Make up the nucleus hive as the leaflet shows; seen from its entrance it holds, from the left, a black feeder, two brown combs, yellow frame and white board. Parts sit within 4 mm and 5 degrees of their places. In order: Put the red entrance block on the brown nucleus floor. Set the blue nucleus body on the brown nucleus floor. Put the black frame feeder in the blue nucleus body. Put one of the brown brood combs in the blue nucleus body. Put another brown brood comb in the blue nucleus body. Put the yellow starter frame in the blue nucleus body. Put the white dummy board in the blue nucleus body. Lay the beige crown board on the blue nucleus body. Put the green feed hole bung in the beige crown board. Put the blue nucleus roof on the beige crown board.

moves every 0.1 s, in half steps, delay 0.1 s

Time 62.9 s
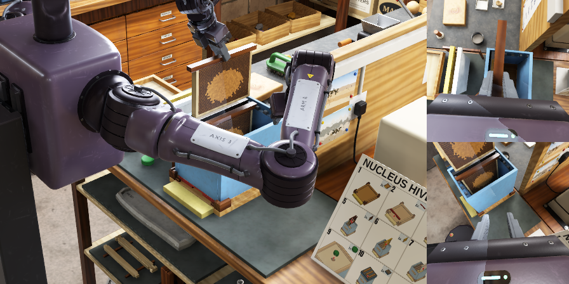C532 R546697587488576563598500519035e532656472 L515689651538586534567500426018e419620652

L521498466
L507496487
L498496498
hold
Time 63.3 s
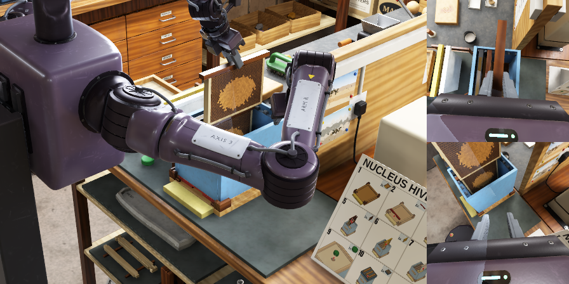C532 R546697587488576563598500519035e532656472 L518689647538586534567500426018e423620650

hold
hold
hold
hold
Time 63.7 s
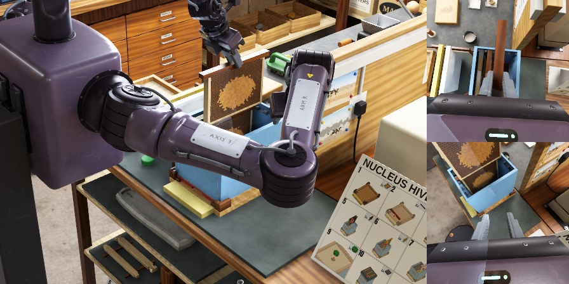C532 R545697587488576563598500519035e532656472 L518689647539586534567500426018e423620650

L494498501
hold
hold
hold
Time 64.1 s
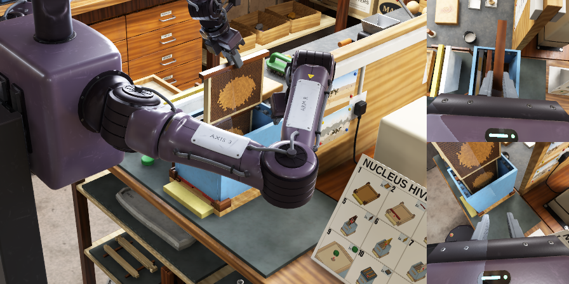C532 R545697587488576563598500519035e532656472 L518689647539586534567500425018e423620650

hold
L496510500
L494524501
L494542501
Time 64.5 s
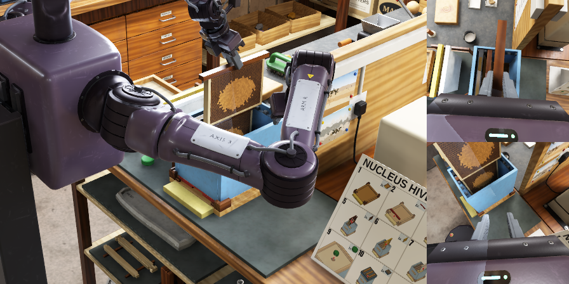C532 R545697587488576563598500519035e532656472 L518692647539586534567500425018e423622650

L494558501
L494568501
L496574500
L496576498e514532503
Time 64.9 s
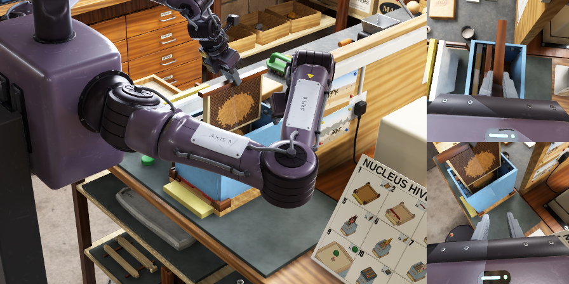C532 R545697587488576563598500519035e532656472 L518709647539586534567500426018e425629652

L496576498
L496570498
L496564498
L496546500
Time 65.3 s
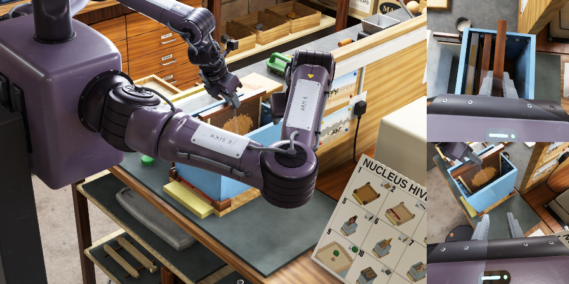C532 R545697587488576563598500519035e532656472 L518723647539586534567500426018e428636652

L494526501
L494510501
hold
hold
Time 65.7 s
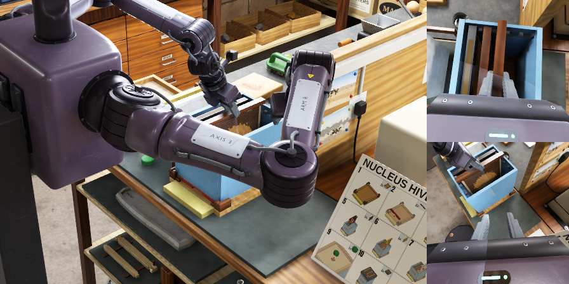C532 R545697587488576563598500519035e532656472 L518727647539586534567500425018e428638653

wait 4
L496496500
hold
hold
hold
L498500500
L498502500
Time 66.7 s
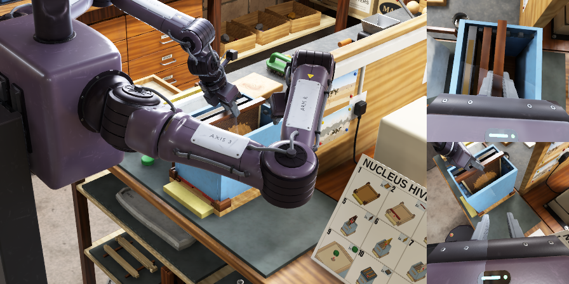C532 R545697587488576563598500519035e532656472 L518727648539586534567500426018e428638652

L496508498
L496512498
L496516498
L496516498
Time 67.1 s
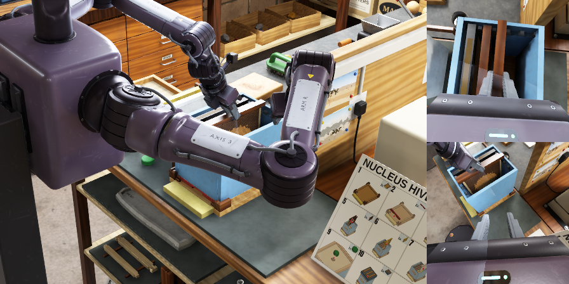C532 R545697587488576563598500519035e532656472 L518730647539586534567500426018e429640652

L496518498
L496516498
L496510498
L496506500
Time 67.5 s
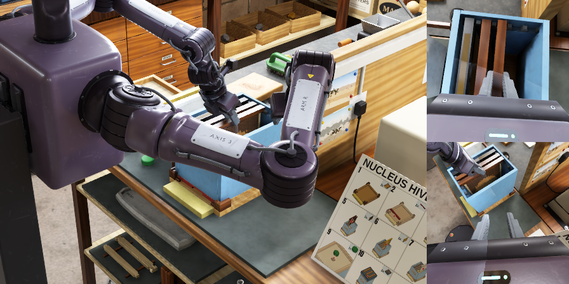C532 R545697587488576563598500519035e532656472 L518734647539586534567500426018e429642652

hold
hold
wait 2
L496500500502500500510
L496500500502500500506
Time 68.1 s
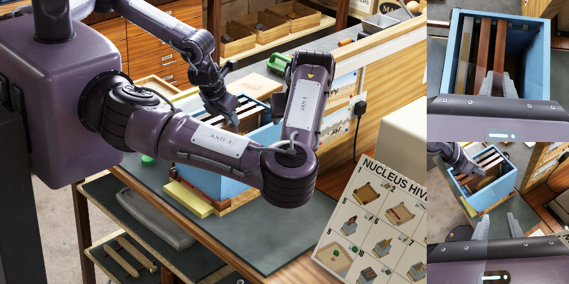C532 R545697587488576563598500519035e532656472 L518734647539586534567500425018e429642652

hold
hold
hold
hold
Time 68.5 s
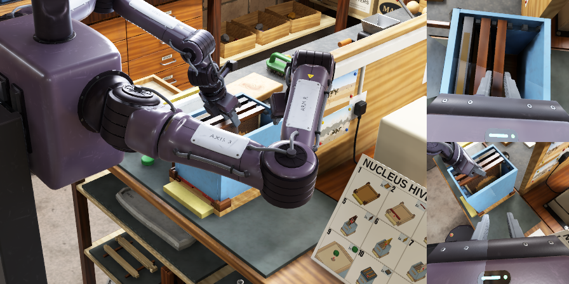C532 R545697587488576563598500519035e532656472 L518735647539585535567500425024e430642652

L498496498
L498488498
L496478500
L489464509
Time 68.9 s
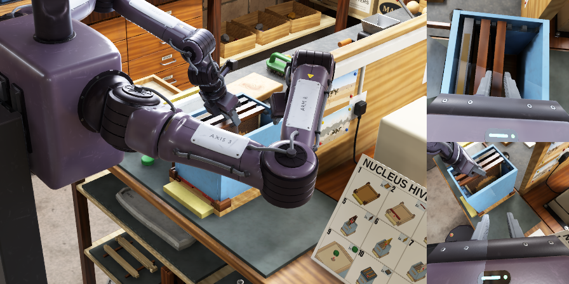C532 R546697587488576563598500519035e532656472 L518732647539585535567500425024e429641652

L480452520e477470508
L464448542
L452456557
L445472568
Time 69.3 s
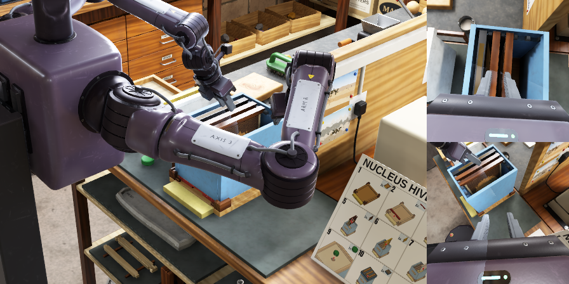C532 R546697587488576563598500519035e532657472 L511722655539585535567500425024e419635656

L441490572
L439506575
L439516575
L437522577e437510512
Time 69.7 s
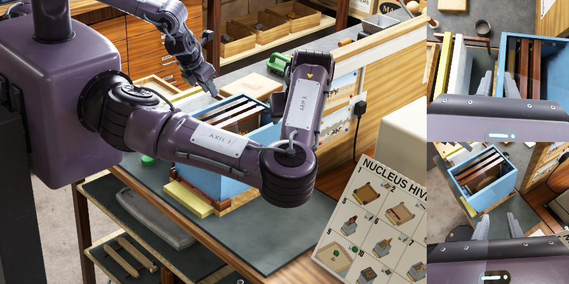C532 R545697587488576563598500519035e532657472 L499723672539585535567500425024e403636661

L437524577e441510508
L437524575e444514506
L437524575
L441522572500502500500
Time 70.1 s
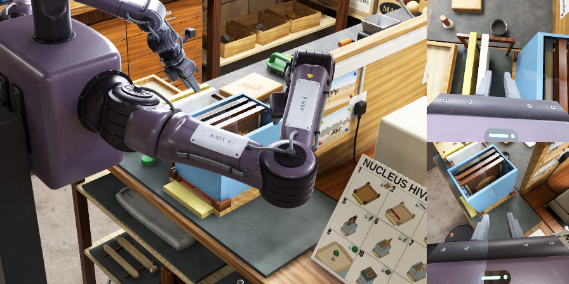C532 R545697587488576563598500519035e532657472 L486729689539585535567500425024e389639663

L446522566
L461514548
L475508527
L489502509
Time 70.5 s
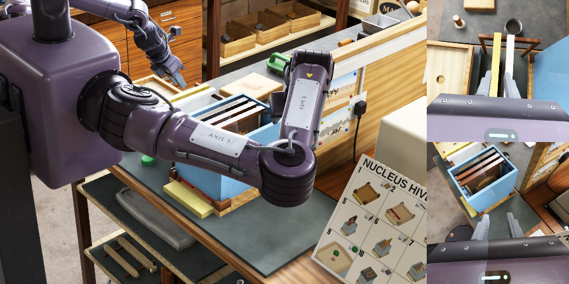C532 R545697587488576563598500519035e532657472 L476733700539586534566500425024e382641662

L496500500
hold
hold
hold
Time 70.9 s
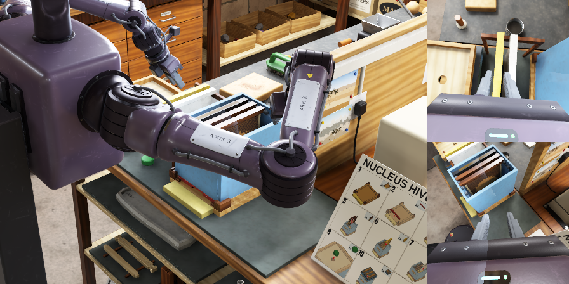C532 R545697587488576563598500519035e532657472 L477733700539586534566500425024e382642662

hold
hold
L500498496
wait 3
L500508498
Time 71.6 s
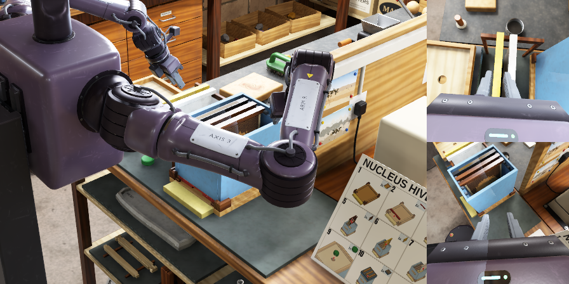C532 R545697587488576563598500519035e532657472 L477733700539585534566500425024e382642662

L500518500
L500526500498498500500
L498534500
L500532498
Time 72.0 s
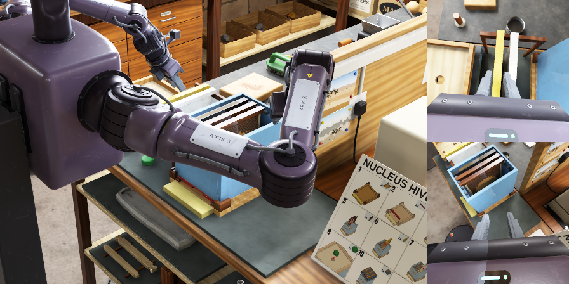C532 R545697587488576563598500519035e532657472 L477737700538586534567500425024e384644663

L498528498
L498518498
L498512496
hold
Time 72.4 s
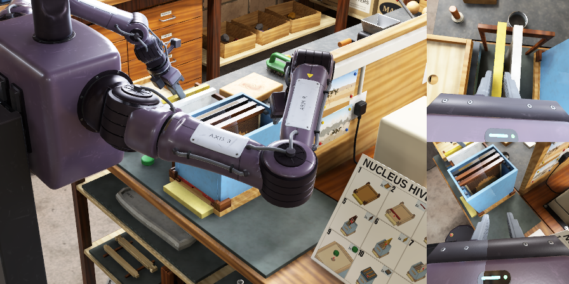C532 R545697587488576563598500519035e532657472 L477743700538586534567500425024e386646663

L498500498
L498498498500500500476
hold
hold
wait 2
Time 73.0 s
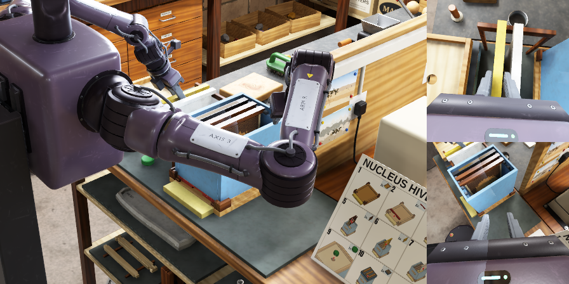C532 R545697587488576563598500519035e532657472 L477743700538586534567500425019e386646663

hold
L498496498
L498486498
L498468498
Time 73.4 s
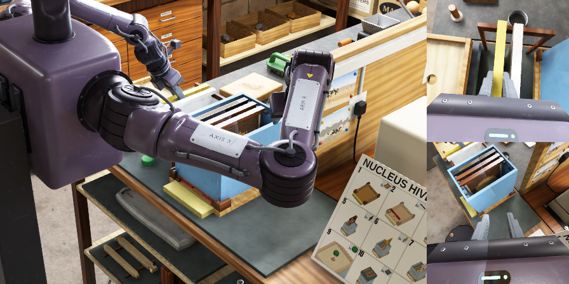C532 R545697587488576563598500519035e532657472 L477743700538586534567500425018e385645663

L498442498
L498420498
L500404498
L498398498
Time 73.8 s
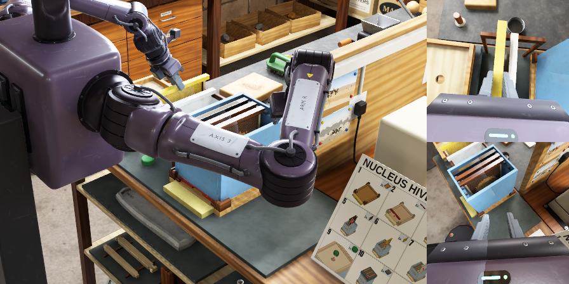C532 R545697587488576563598500519035e532657472 L477727700538586534567500425018e381641662

L500394498e495464494
L500396498e499464494
L503400494e503466494
L507410487
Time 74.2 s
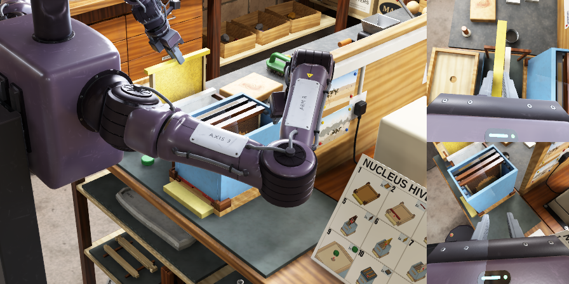C532 R545697587488576563598500519035e532657472 L477707700538586534567499425018e378633661

L516422476
L524438463
L537454450
L548470437
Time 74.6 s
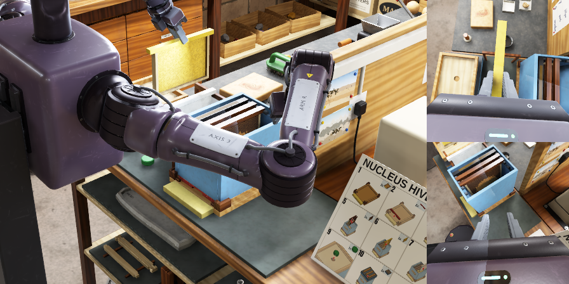C532 R545697587488576563598500519035e533657472 L483691693538586534567500425018e383628660

L555484426
L560494420e568476493
L562498417e575476490
L562498415e577480486
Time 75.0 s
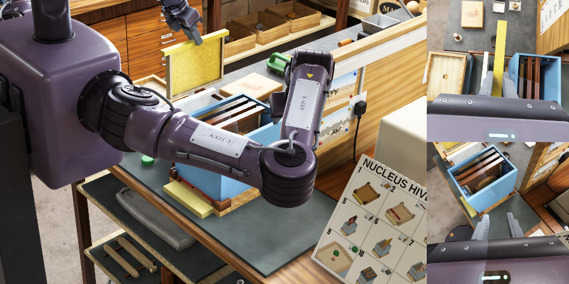C532 R545697587488576563598500519035e533656472 L495689678538586534567500426018e396623658

L560498416e581484482
L560498418e582488478
L560498418e584488471
L560498420
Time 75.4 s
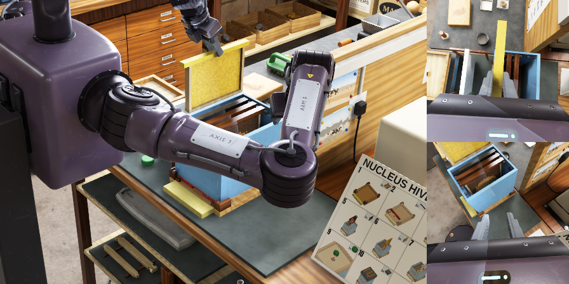C532 R545697587488576563598500519035e532657472 L509689660538586534567500426018e413619653

L558498422
L551498428
L537498446
L521496468
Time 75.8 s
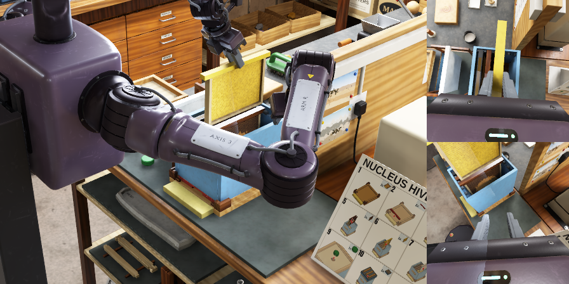C532 R546697587488576563598500519035e532657472 L522689643538586534567500425018e428618646

L507496487
hold
hold
hold
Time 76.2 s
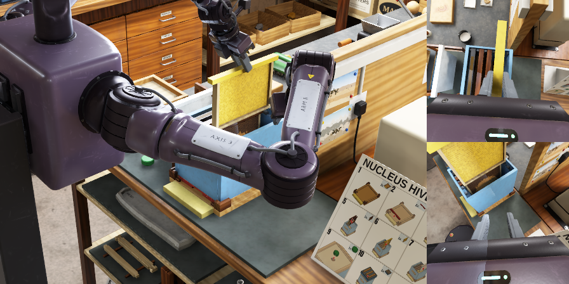C532 R545697587488576563598500519035e533657472 L524689641538586534567500425018e429618645

hold
hold
L496510498
L494524501
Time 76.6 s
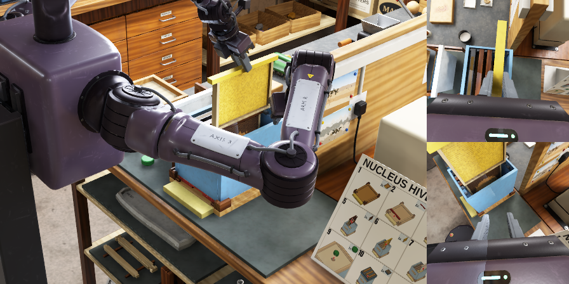C532 R546697587488576563598500519035e532657472 L524689641538586534567500425018e430619645

L494544503
L496558502
L496570500e516530502
L496574498
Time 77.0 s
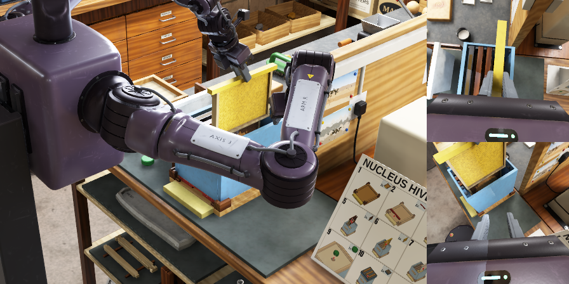C532 R545697587488576563598500519035e533657472 L524700641538586534567500425018e432624646

L496576498
L496576498
L496572498
L496564500
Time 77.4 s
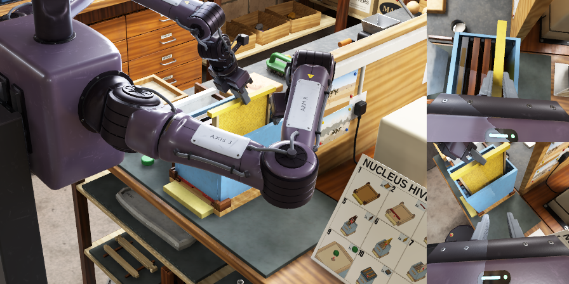C532 R546697587488576563598500519035e532657472 L524717641538586534567500425018e434632647

L496546500
L494528501
L496510498
hold
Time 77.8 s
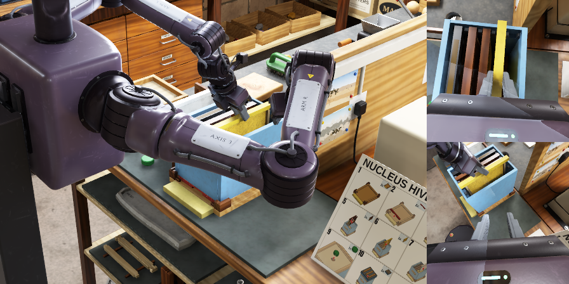C532 R546697587488576563598500519035e532657472 L524727641538586534567500425018e436636647

hold
L496498500
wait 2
L494498501
L494498503
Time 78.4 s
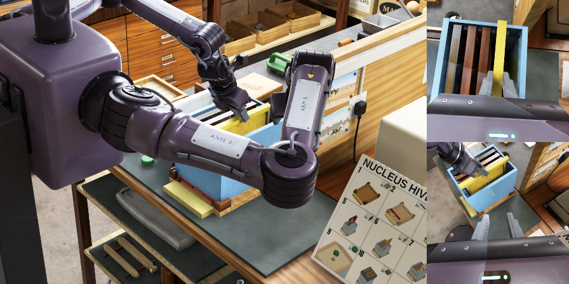C532 R546697587488576563598500519035e532657472 L524727641538586534567500425018e436636647

hold
L496498500
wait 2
L496500498
L496504498
L496508498
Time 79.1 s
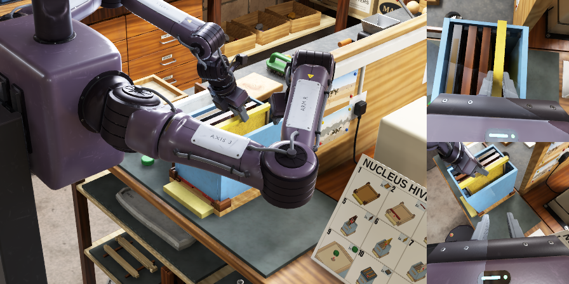C532 R545697587488576563598500519035e532657472 L524727641538586534567500425018e436637647

L496512500
L496516500
L496518500e508506495
L496516500
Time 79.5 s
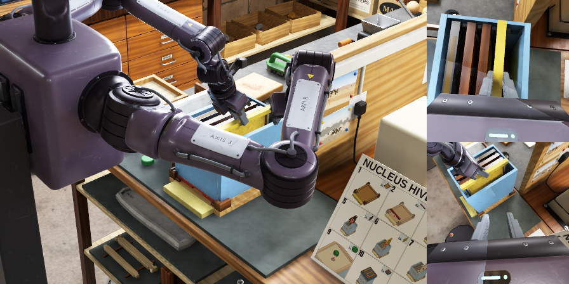C532 R545697587488576563598500519035e532656472 L524731641538586534567500425018e436638647

L496514498
L496512498
L496506500
hold
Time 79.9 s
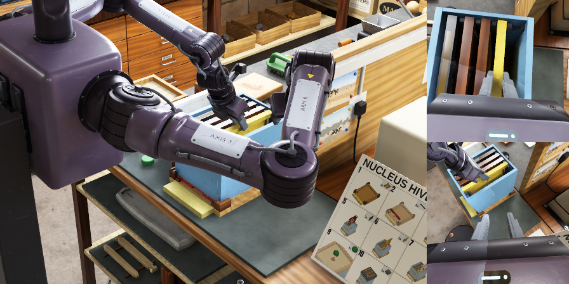C532 R545697587488576563598500519035e532656472 L524734641538586534567500425018e437639647

hold
L496502500502500500510
L496502500502500500506
hold
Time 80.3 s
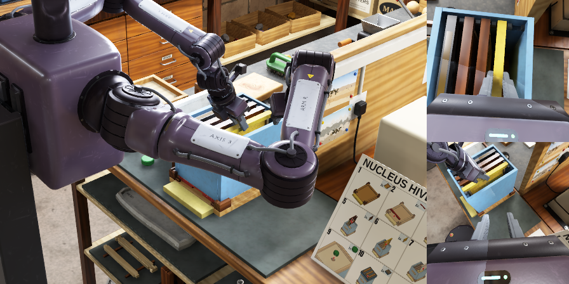C532 R545697587488576563598500519035e532656472 L524734641538586534567500425018e437640647

hold
hold
hold
L496490500
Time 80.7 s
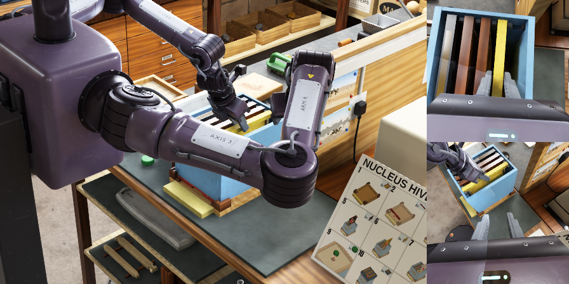C532 R546697587488576563598500519035e533656472 L523735641538586534567500425024e437640647

L496480498
L489470507500500498516
L476462525
L461462548
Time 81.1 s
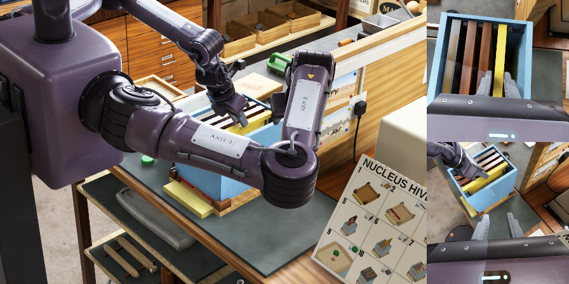C532 R546697586488576564598500519035e532656472 L521728644539585535566500425025e433637649

L443470568
L432478581
L428486586e421488532
L428492586
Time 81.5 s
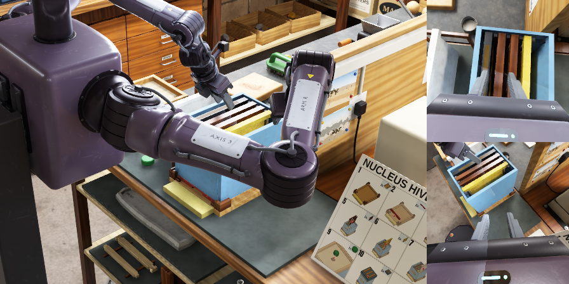C532 R545697587488576563598500519035e532656472 L508724660539585534567500425040e416633657

L430498582
L432508581
L434516583
L434524581
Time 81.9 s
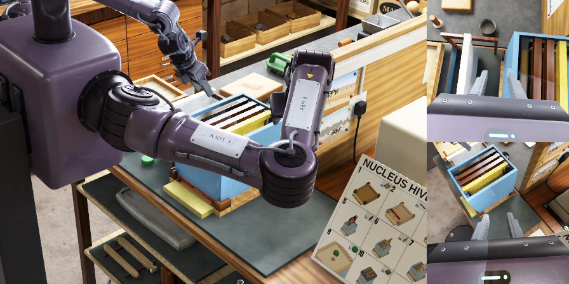C532 R545697587488576563598500519035e532656472 L492726681539585534567500425040e398635662

L435532575500502500500e441532508
L448530562
L462522542
L480510520
